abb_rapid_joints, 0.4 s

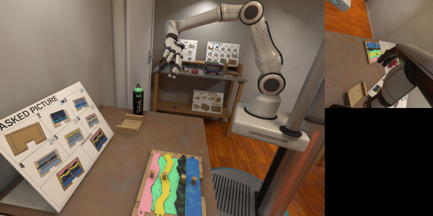R joints 1 23 85 7 114 163, 591 161 285, 27 42 -87, -79 61 5, 122, tips 22 -5 177, 34 138 178, 9 138 178, -14 57 94, -30 55 84. Torso joints 530. Base. Camera 219 1039 519, 35 -83 -43, -90 -42 7
MoveAbsJ [1.5,23.2,85.4,6.9,113.6,162.9], vmax, fine, tool0;
g_MoveTo 122.3;
Set_thumb [21.5,-5.4,176.5];
Set_index [34.0,138.4,177.6];
Set_middle [8.9,138.0,178.0];
Set_ring [-13.8,56.9,94.0];
Set_little [-30.0,55.3,84.4];
Set_torso [530.1];
Set_base [0.0,0.0,0.0];

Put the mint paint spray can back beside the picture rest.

Stop;
